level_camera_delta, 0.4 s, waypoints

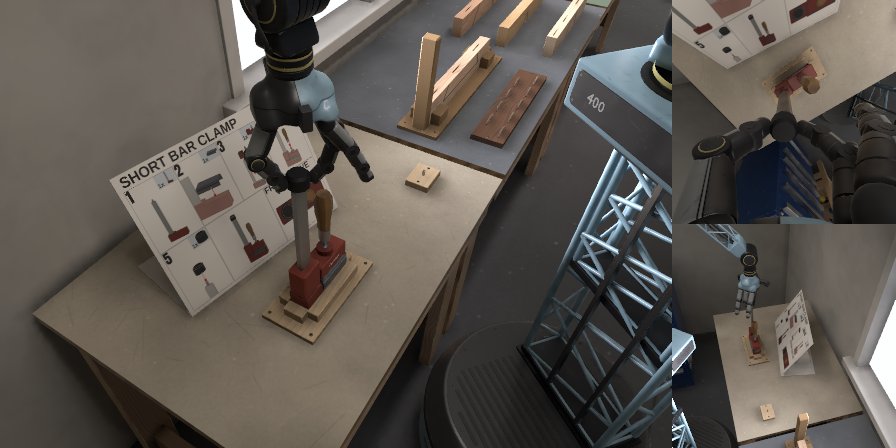R -60 502 609, 0 100 0, 94 0 35, 31, tips 0 -28 175, 30 100 175, 0 26 177, -30 100 175. Camera 837, 0 71 71, 100 0 0

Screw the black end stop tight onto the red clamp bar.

R500500501500587500486t500513496i500500500m500480493r500500500
